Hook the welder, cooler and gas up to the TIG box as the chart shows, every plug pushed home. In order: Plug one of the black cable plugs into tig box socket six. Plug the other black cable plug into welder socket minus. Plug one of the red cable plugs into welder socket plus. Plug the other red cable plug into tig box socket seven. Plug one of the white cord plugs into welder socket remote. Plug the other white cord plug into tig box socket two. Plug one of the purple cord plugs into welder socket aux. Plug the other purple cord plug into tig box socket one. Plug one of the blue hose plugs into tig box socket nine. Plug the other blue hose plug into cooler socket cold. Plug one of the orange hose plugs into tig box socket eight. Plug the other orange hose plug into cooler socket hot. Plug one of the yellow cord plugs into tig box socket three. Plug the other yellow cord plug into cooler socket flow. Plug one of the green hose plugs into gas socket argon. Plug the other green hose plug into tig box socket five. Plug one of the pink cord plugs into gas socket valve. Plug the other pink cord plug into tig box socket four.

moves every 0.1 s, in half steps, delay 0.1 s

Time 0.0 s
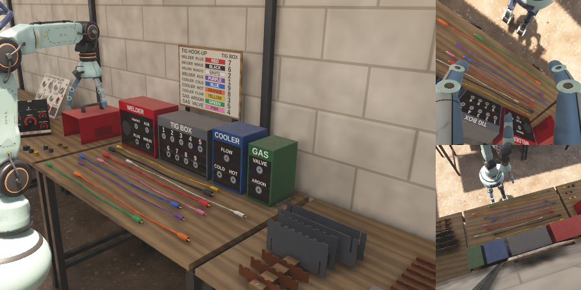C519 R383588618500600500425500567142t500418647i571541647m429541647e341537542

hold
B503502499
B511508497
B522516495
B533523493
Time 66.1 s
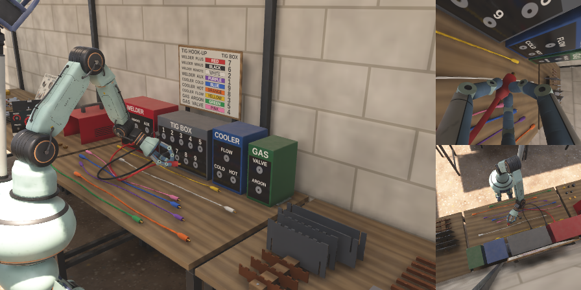C519 R448667666580560499534453418017t500480646i508505641m483510646e377553631

R449506565508450496500i498497499m515480487
R448510566508448496500
R451514566507448497500
R459526572508448499500t499517491i499497499
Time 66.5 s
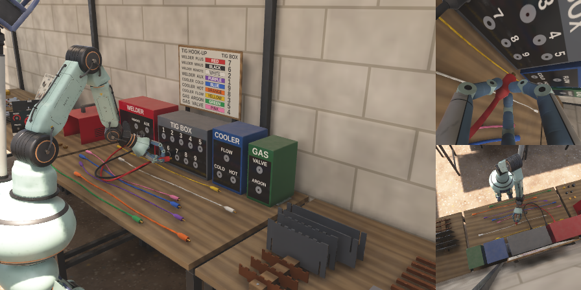C519 R437669681576556532561455435017t500480646i508505641m483510646e374552632

R473538579508452499500
R510546586507464500500
R542548583504480501500t499518491i500498500
R549534562502492501500
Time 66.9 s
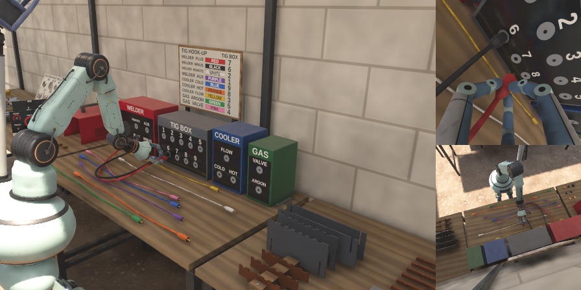C519 R434677699563554556577457454017t500479646i508505641m483509646e379560638

R538516537
R520504517
R508500506
hold
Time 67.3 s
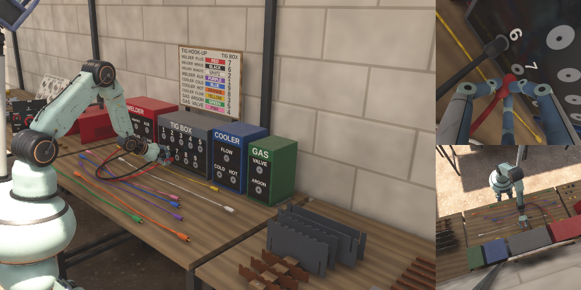C519 R440681706562554557579457455017t500479646i508504641m483509646e384567642

hold
Rt499518491i501498501m516480487
hold
hold
R509496509500496500500
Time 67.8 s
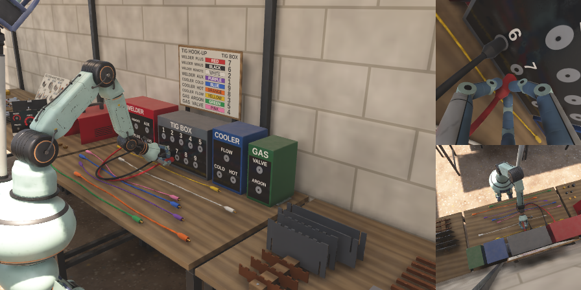C519 R441681707562554557578457455017t500479646i509504642m483509646e384567641

R516492516500492500500
R514496512
R508502506
R505504503t499518491i500499499m516481487
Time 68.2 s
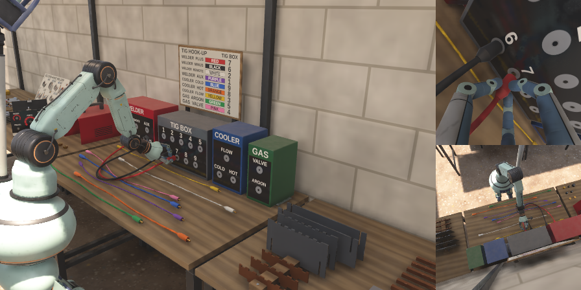C519 R443680709560554559580457458018t500479646i509504642m483509646e385567641

R505504503t499518491
R507502505502500497500t499518491
R507500507505500496500t499517491i495500498m516482488
R509500511
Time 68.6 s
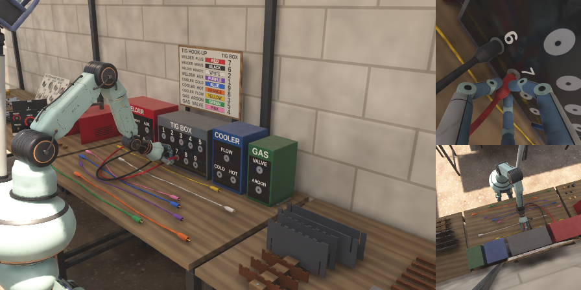C519 R444681710560553560580457458017t500479646i510503642m483509645e386568642

R514500512501500498500
R517500514
R522502518t499517492i498499498m516483488
R520502517t500516493i492496495m522490488
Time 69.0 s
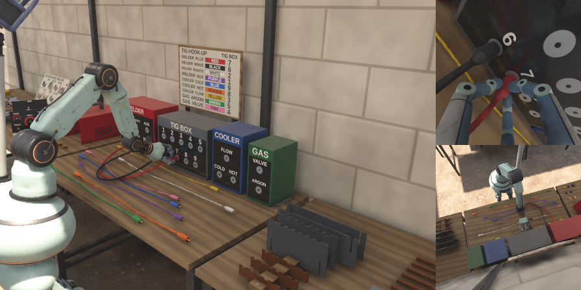C519 R445681711561552560579456458017t500480645i507504641m481508646e387570642

hold
hold
Ri497498499m518488489
hold
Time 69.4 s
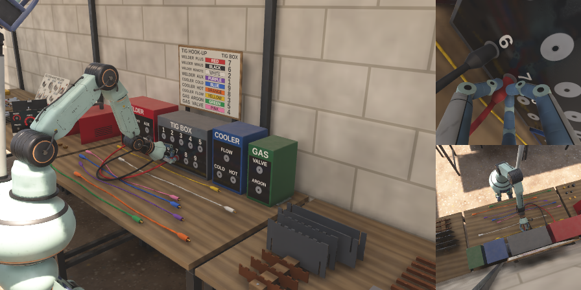C519 R447680712561551561579456458011t500481645i503502637m486511644e387570642

hold
R505504503t500507497i498499500m508494496
R502502501t500500501i499500500m501500500
R500500500t500498500i502501500m498501500
R500502500502500497500t500496500i504502500m496502500
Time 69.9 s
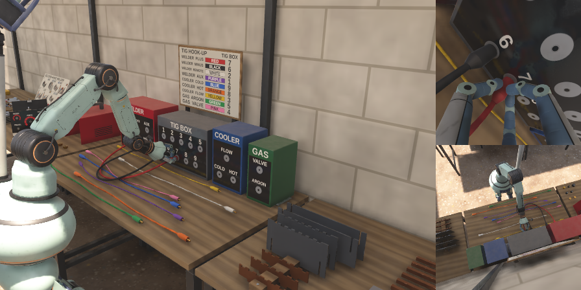C519 R446680712561551561579456457012t500480645i503502637m486512644e387570642

R500508497510500490500m496501500
R495514494519500484500
R490514493522500479500t500499500
R490512493522500479500
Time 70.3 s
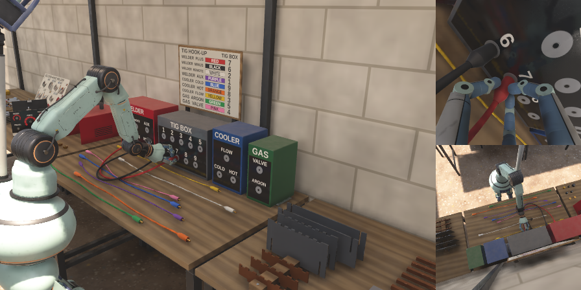C519 R446681712564542564576454454020t500476645i507505638m483513644e388574644

R493510495515502486500t500501500
hold
Ri496497498
Rt500501502i511506507m499497502
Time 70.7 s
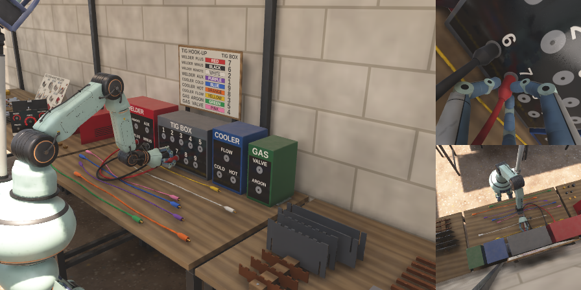C519 R445682711568528567571452448022t500477645i510506639m482513645e390581648

Rt500501502i512506507
Rt500502501m500497501
Rt500505500m503498500
Rt500505500m500500501
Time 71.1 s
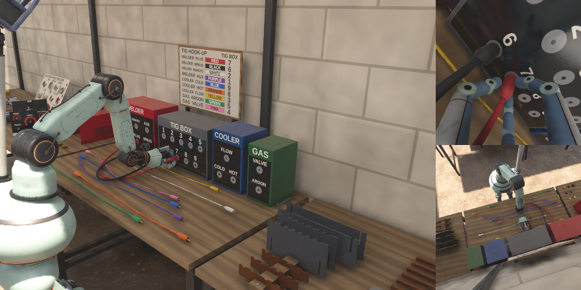C519 R445683711568528567571452448029t500478647i520512646m481511647e390581648

Rt500502500m499500500
Rt500510495i486492494m514491493
Rt500521488i473485484m528483481
Rt500524485i470483480m532481477
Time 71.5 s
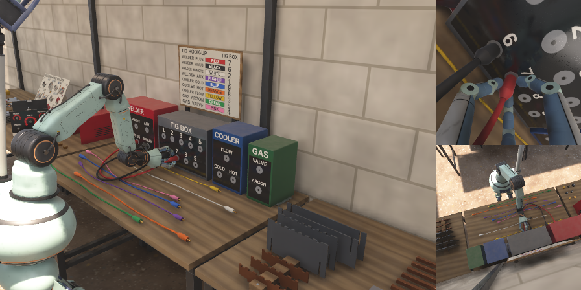C519 R445683711568528567571452448026t500481647i520511645m482511646e390581648

Ri478488485m530482478
Rt500522487i479488486m529482479
R500500500
R502500501
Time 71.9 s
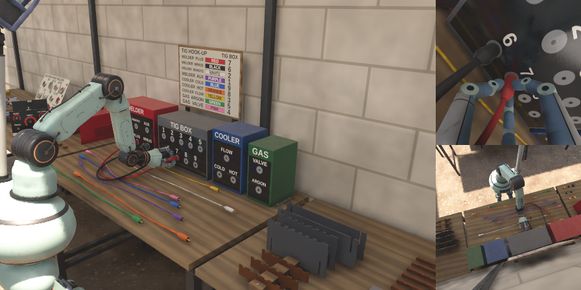C519 R445683711568528567571452448018t500483645i513507643m484511646e390581648

R505500503
R509500509
R514502512t500525484i475487482m532479474
R517504517t500528482i472485479m535477470
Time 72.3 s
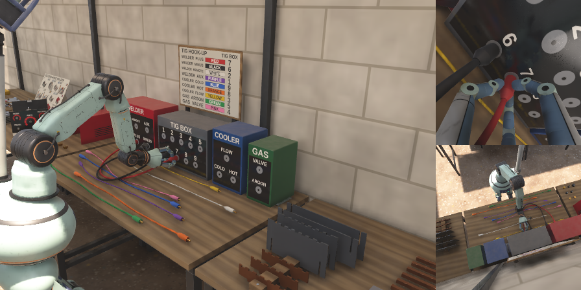C519 R445683711568528567571452448018t500483645i513507642m484510646e390581648

R521502519t500531479i470483475m538476465
R519502518t500530479
R517506517i470482474m538478466
R518508515
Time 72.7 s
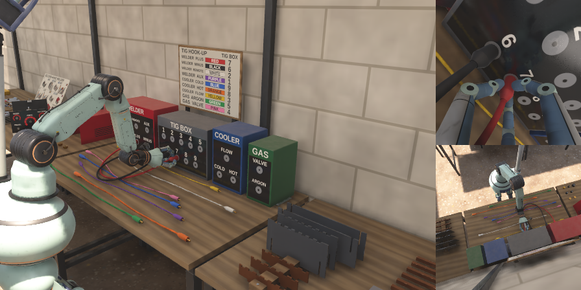C519 R446683712568528567571452448018t500484645i512508642m483510645e390582648

hold
R520506517
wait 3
R510504510
R502500501t500524486i476486483m531482478
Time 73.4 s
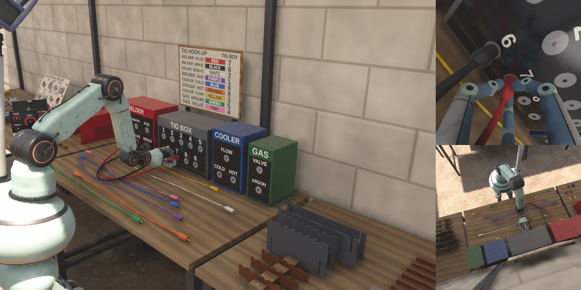C519 R446683712569528567571452448018t500483644i513508641m483510645e390582649

R500500500t500509496i491495495m512493494
Rt500499500i501500500m499500500
Rt500497500i502501500m498501500
Rt500495500i504502500m496502500
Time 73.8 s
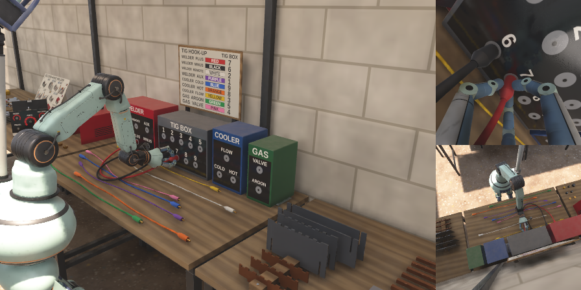C519 R446683712568528567571452448021t500481645i514508642m482511646e390581648

Rt500492500i508505502m495503500
Rt500492501i511506504m494503501
Ri507504504m496502501
Rt500498501
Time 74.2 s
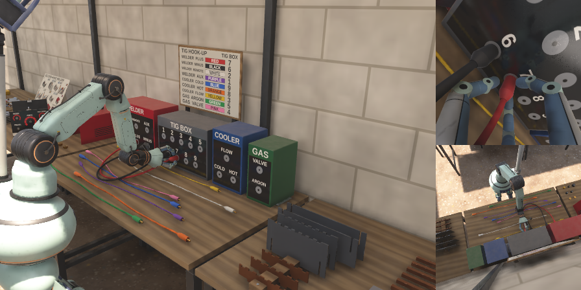C519 R446683712568529567571452448037t500473646i522513645m477514646e390581648

R498500499
R496498495
R481490482i501500500
R466478461
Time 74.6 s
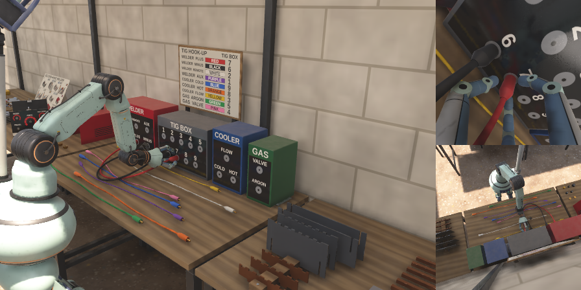C519 R445682711568528567571452448040t500472646i524514646m476514646e390581648

R462456436499508502500
R470438418497518505500
R505430410494530508500
R541432411490540510500t500504500i496498500m504498500
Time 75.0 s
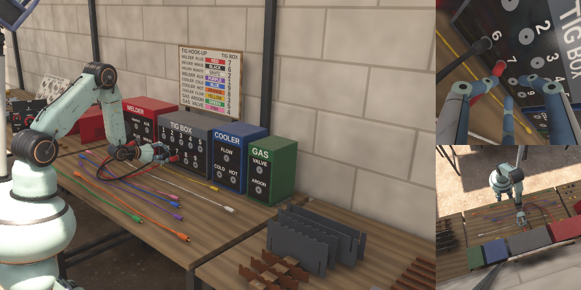C519 R439672696573532560567453443040t500472646i525514646m476514646e385569643

R561446413490546515500
R571458413491552516500t500504500i496498500m504497500
R577472412493554517500t500503499i496498498m504497498
R576484414495552518500t500514494i483490491m518490491
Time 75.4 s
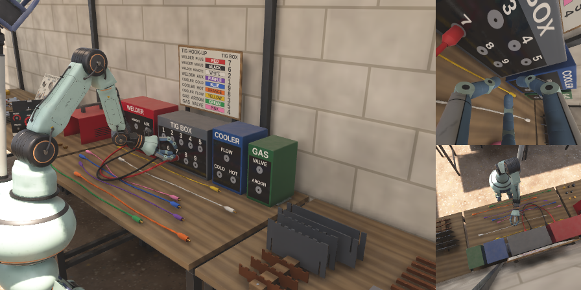C519 R453661676585543530549455425032t500476646i521512646m479512647e380554631

R574490415497552518500t500506498i492496497m508496497
R574494415497552518500t500513494i483491491m517491491
R576498414499552519500t500493504i509505505m491505505
R576502414502552518500t500492504
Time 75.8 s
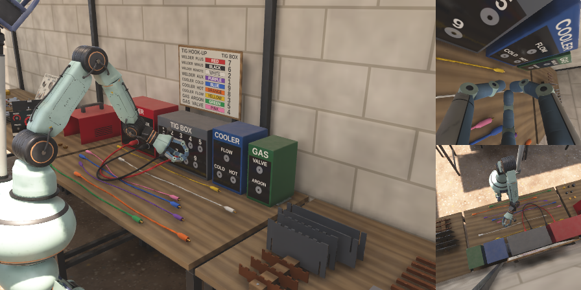C519 R469659656583555497524458412003t500488642i507504640m493504640e382552625

R576510414503552517500
R577520412505552518500
R574534415506550516500
R572546419507546515500
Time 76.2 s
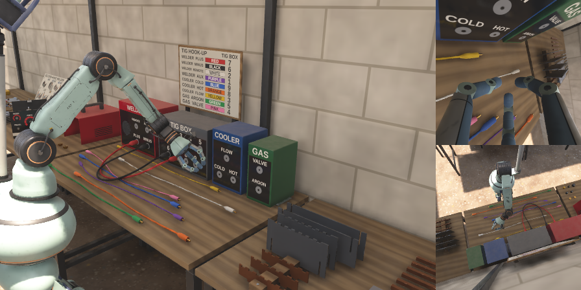C519 R485663636568566469494463407028t500478647i519511646m482511646e392556622

R571562420508542513500
R564570430507534510500
R549562449505522506500
R529544469502510501500
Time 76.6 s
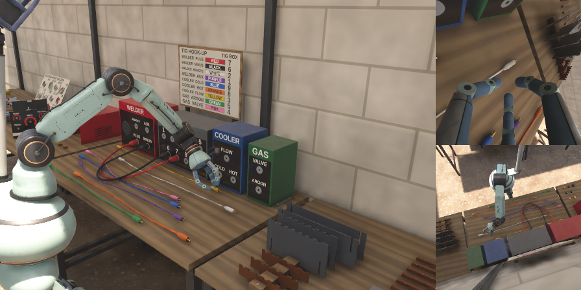C519 R500677619551574456471466410028t500478647i520511646m481511646e408570619

R512522486
hold
hold
hold
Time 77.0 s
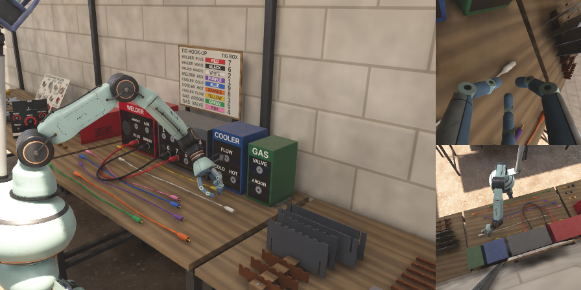C519 R502681617550574455469466411028t500478647i520511646m481511646e412576618

hold
R519510491502504501500
R538522480502506501500
R547540475500506500500
R542552476500506500500
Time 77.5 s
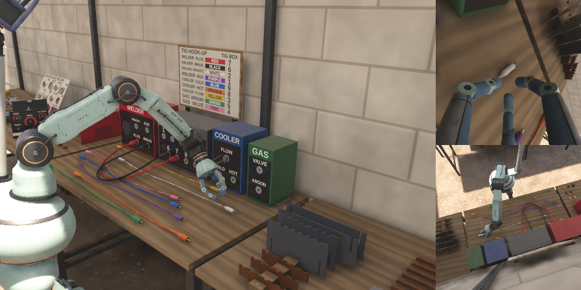C519 R506683614548575454467467412028t500478647i520511646m481511646e415580618

R526548484
R509536494
R501518498
hold
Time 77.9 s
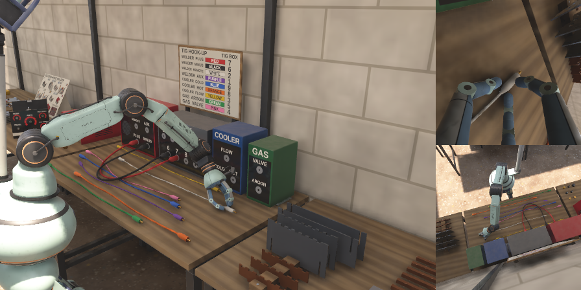C519 R513693611547575453464467413027t500479646i520511646m481511646e421590617

Rt500498501
Rt500497501
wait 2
R497510498t500509501i490495500m510494500
R497514498
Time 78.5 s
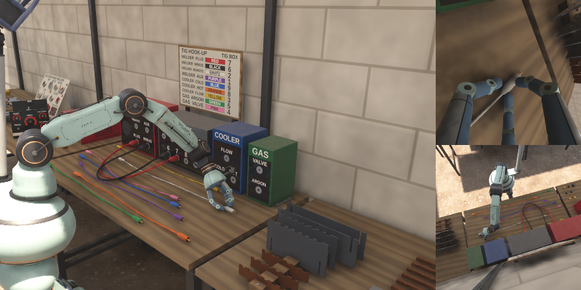C519 R513693611547574453464467412027t500479646i520511646m481511646e421590617

R498514496t500506501i493496500m506496500
Rt500501499i495497497m505496497
R499512494t500504496i490494493m510492492
Rt500507495i487492491m513490490
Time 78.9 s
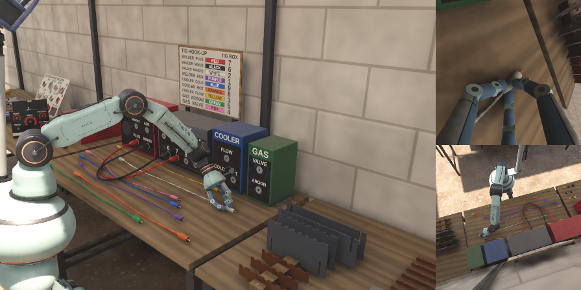C519 R512694611547574453464467412012t500488646i513508647m488509647e421591617

Rt500503499i492496496m506494496
Rt500501500i494499498m502496499
R498500499
R496488499
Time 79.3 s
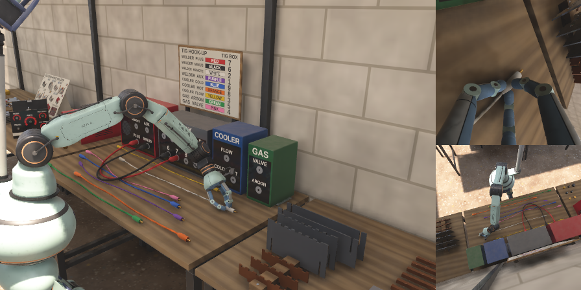C519 R512694611548574453464467413012t500487645i513507646m489508646e421591617

R492470504t500502499i496498498m504496497
R490452510t500504498i497497498m506495496
R489444512t500505498i497497498m507495496
R490448510i498498499m505496497
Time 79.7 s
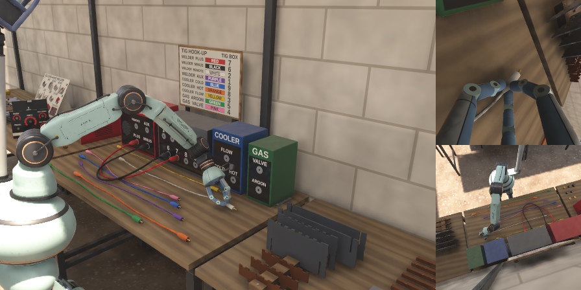C519 R511688612547574453465467413009t500486645i509506644m489507646e419586617

R494470505m504496498
R496490502t500506498i498499499m505494497
Rt500506497i497498498m506494496
Rt500506497m507493496
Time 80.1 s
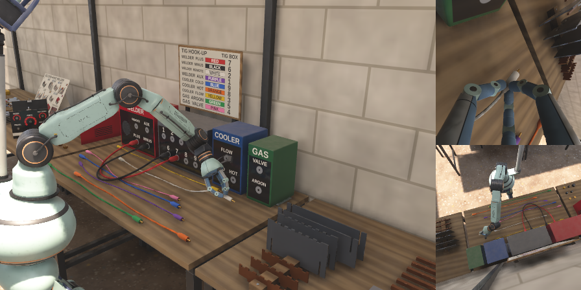C519 R509681613547575453465467413008t500487645i508505643m489507646e416581617

Rt500506497i497498499
hold
hold
hold
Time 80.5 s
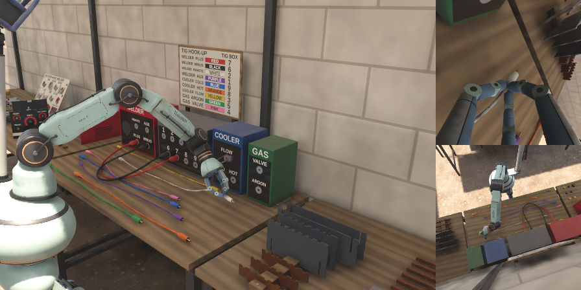C519 R509681613547575453465467413006t500487645i507504643m490507646e416581617

hold
Rt500504498i502501501m502494498
hold
R501492498
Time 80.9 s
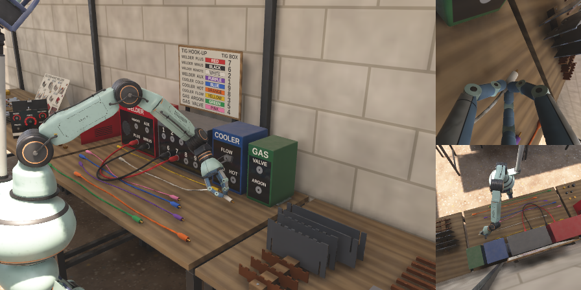C519 R509681613547575453464467413005t500487645i506503643m490507646e416581617

R505470493498500496500i499500500
R509442484495498494500i499500500
R515414472491496491500
R522396462486496488500
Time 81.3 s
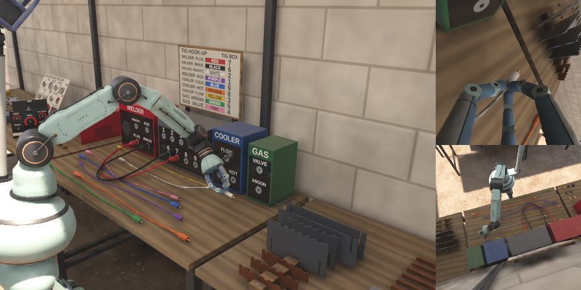C519 R511674611549572452464466413006t500487645i507504644m489506646e414577615

R527390455484496484500
R529392452484496484500
R529390449483494483500
R529392449482494480500
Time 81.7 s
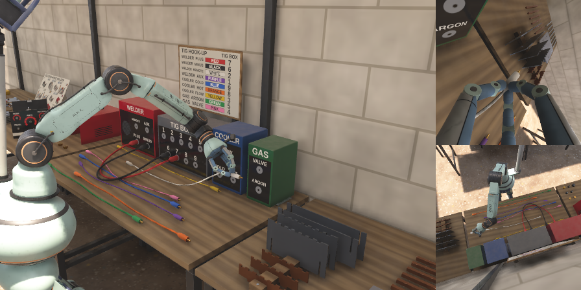C519 R516650602558561446463461416006t500487645i507504644m489506646e409567610

R530394450482494477500
R531396449480494476500
R531398446480492476500
R531396446478490475500
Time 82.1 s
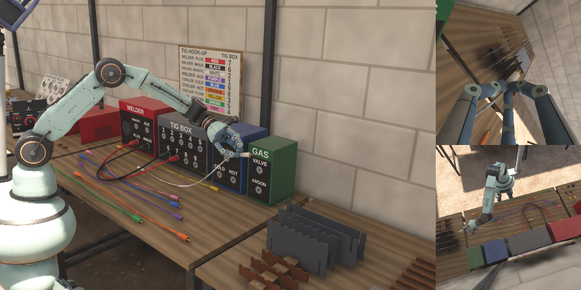C519 R523625590569543442460456420006t500487645i507504644m489506646e405559605

R531398446478488472500
R530398443476486468500
R528402439477482464500
R524408441479476463500
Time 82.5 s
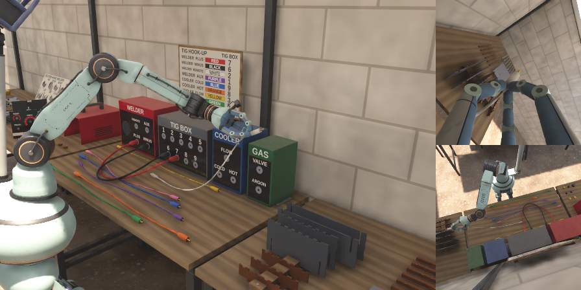C519 R530602577580518443457451424006t500487645i507504644m489506646e402554599

R511428449481468467500
R494452467486462475500
R466478496493456485500
R440498529500454497500
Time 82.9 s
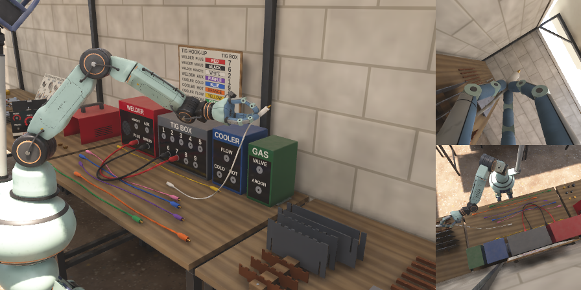C519 R533585566592491462463450422006t500487645i507504644m489506646e398549590

R423512561501462508500
R413518581501470513500
R415520589501478516500
R417522593500482517500
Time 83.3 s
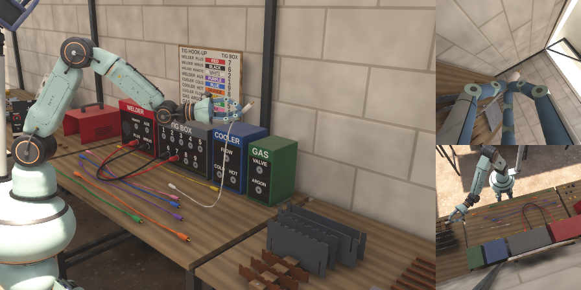C519 R517587578599494488487450414006t500487645i507504644m489506646e384540589

R418522592500486517500
R418524592499486519500
R419526594499486519500
R421526591498488516500
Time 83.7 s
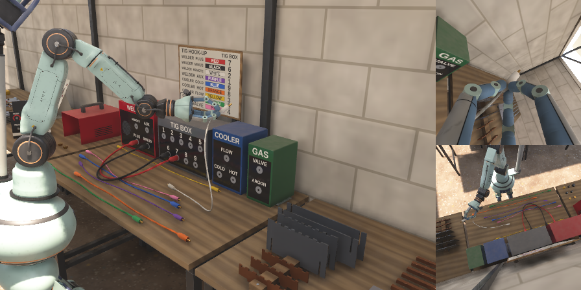C519 R499592598600508500504450414006t500487645i507504644m489506646e368534592

R420528593497488518500
R420528593497486518500
R420528593497486518500
R421530591498488516500
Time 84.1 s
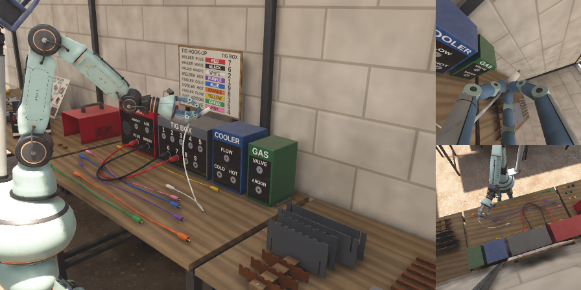C519 R481599618598520509518450415006t500487645i507504644m489506646e355531592

R422530589498488516500
R422530589496486517500
R421530591496486517500
R421530591497488515500
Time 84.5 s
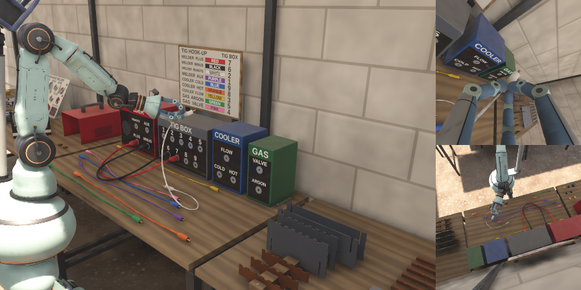C519 R463606639593532517532451419006t500487645i507504644m489506646e349530590

R420532593495488514500
R423532592495486514500
R424530591496486512500
R421530591496486512500
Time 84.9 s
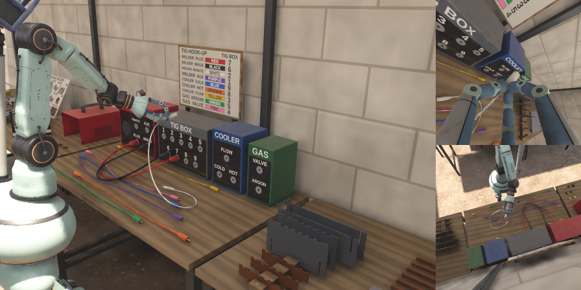C519 R445613659588541524544453424006t500487645i507504644m489506646e350530591

R422532589498486510500
R421532591496486509500
R424532591496488509500
R424532591497488508500
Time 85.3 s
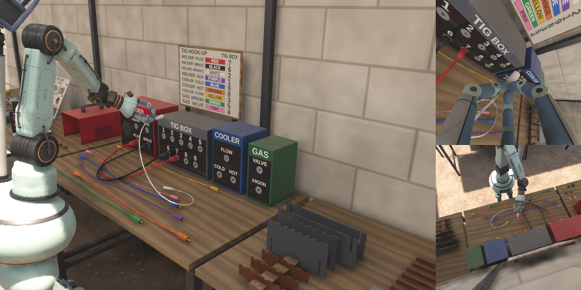C519 R428620679582549531554454430006t500487645i507504644m489506646e353532598

R422532589497486508500
R422534589497486508500t500505498i499499499m503496498
R423534588497486505500
R422536589498486503500t500501500i498499499m506499498
